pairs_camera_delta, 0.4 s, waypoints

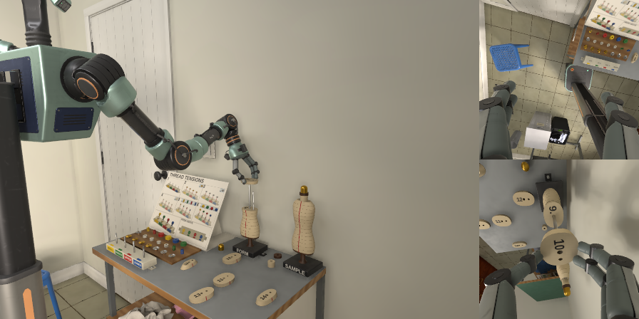R 38 74 1265, 39 92 -6, 66 -24 71, 48, tips 0 -33 145, 12 35 147, -12 29 146. L -737 -168 1356, 2 99 16, 87 7 -50, 126, tips 0 75 145, 12 -74 147, -12 -74 147. Base. Camera 591, -2 -99 -16

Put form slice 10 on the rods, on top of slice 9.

R: position x=+1 y=+54 z=+9 rotation rx=+0.2 ry=+0.0 rz=+0.0 grip=-15 thumb thumb_x=+0 thumb_y=+10 thumb_z=-2 index index_x=+0 index_y=-12 index_z=-2 middle middle_x=+0 middle_y=-5 middle_z=-1 | L: position x=+0 y=+0 z=+0 rotation rx=+0.1 ry=+0.0 rz=+0.0 | base forward=+0 left=+0 turn_left=+0.0
